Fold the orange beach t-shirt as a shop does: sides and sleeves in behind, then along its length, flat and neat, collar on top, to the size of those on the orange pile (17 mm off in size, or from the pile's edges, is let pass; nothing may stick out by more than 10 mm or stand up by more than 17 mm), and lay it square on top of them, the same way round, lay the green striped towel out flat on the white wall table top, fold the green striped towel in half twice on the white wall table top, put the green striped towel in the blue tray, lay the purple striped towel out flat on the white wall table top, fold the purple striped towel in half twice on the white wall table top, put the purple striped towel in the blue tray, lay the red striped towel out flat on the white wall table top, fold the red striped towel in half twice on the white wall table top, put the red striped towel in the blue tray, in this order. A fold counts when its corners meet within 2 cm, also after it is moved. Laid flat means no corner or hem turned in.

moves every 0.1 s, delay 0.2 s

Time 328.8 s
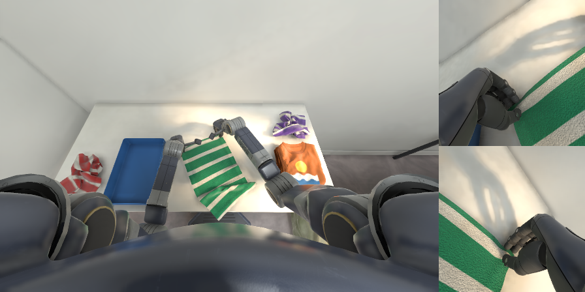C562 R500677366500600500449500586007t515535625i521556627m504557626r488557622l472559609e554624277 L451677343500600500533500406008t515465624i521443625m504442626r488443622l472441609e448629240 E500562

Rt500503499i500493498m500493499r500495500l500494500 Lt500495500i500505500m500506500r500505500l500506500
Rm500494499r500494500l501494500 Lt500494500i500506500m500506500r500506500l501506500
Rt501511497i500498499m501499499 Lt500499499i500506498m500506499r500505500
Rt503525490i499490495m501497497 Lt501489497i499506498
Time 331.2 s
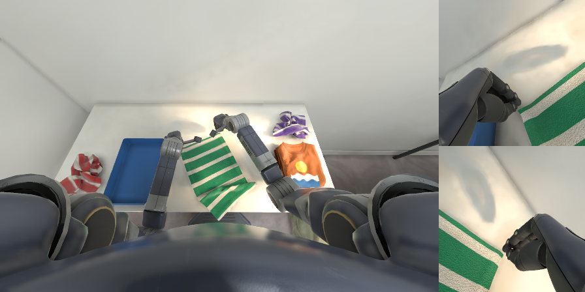C562 R501666365497600506449493586000t513546622i522550625m503550625r488551622l473553609e555625274 L451666342498600506533507406000t514451622i523448626m504450625r488449622l472447609e449629237 E500562

Lt500502500
Rt500499500
hold
R500500499t500498500i501501500m500501500r500501500l499501500 L500500499t500503500i501500500m500497501r500499500l500499500
R498502500497501499500t500490502i501508502m500508502r499508501l499506500 L498502500497499499500t500511501i501493501m499491502r499492500l499493501
R497505500495501497500t500480502i502518502m499515501r500514500l499516500 L497505501495499498500t499523502i501483502m498481503r500486500l499483500
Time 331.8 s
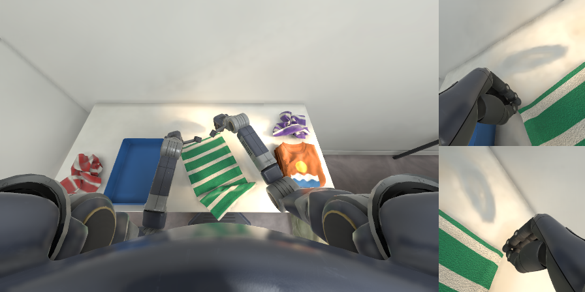C562 R501666365497600506449493586000t513545622i522550625m503550625r488551622l473553609e555625274 L451666342498600506533507406000t514453622i523448626m503450625r488449622l472447609e449629237 E500562

R498508501495501496500t500478501i500518501m500516500r500516500l500516500 L497507502494499498500t500524501i501480500m500481500r500484500l500483500
R498510500495501497500t501485500i499517500m501513499r501510499l500511500 L498509501494499498500i499485499m501487499r501490499l501490499
R499511500t501493500i498508499m501509500r500509500l501508500 L499511500496499498500t501507501i498493499m502493499r500491500l501493499
R500512499498500499500m501505500r500505500 L500513498i498498499
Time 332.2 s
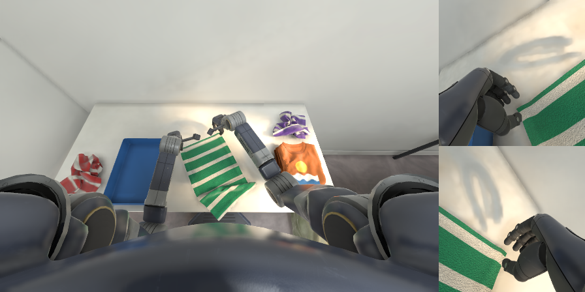C562 R500669365501600499450501587028t513524623i524568627m502566626r487566622l472569610e554624277 L450668343500600499535499406030t513476623i524431627m502431627r487434622l472430610e448629241 E500562

R501512498i499500499 L500513498m501499500
R500512499t501500501 L500513499t501499500r500499500
R500512499t501501501i499499499 L500511500
R500510500 L500509499t501499500i499501500m500501499
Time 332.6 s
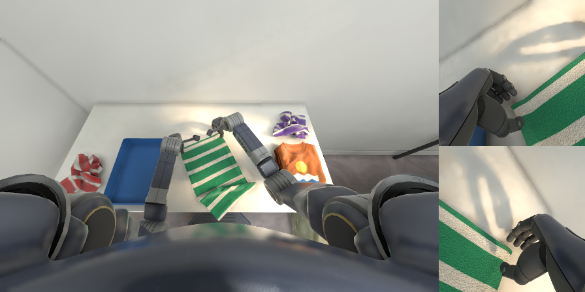C562 R500674365502600496450504587038t514520624i522573626m504573626r488572622l473574610e553623279 L450674342502600496535496407038t514480624i522427626m504427626r487427622l472425609e448629242 E500562

R500507499 L500507499
R500504499 L501505499
Rt501501500
Rm501500500 L500503499499500500500t501499500
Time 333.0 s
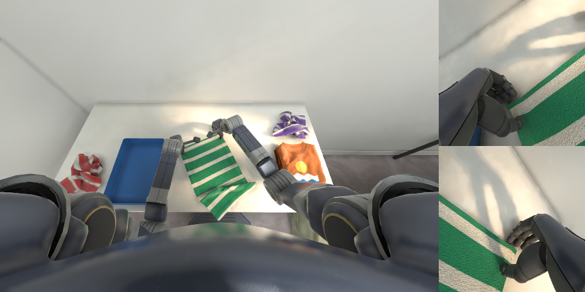C562 R499678366502600496450504587037t514520624i521572625m504573625r488573622l473574610e553623279 L450678343502600497535496407037t515480624i521428626m504428625r487427622l472425609e448629242 E500562

Rt501502500
hold
R501503497t501506500i500496500m500495500r500494500l500496500 L501503497t501495500i500506500m500505500r500505500l500505500
R502503495 L502503495
